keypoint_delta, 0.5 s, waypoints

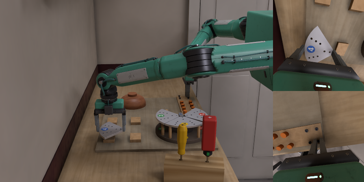R 265 599 1684, -1 100 -1, 0 1 100, 10. L -117 572 1216, 1 100 -1, 100 -1 -4, 96. Base. Camera 635, -1 32 95, 100 2 0

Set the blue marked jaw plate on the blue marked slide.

R501500500500500509499500490 L608442549476497442534502553 B500500500
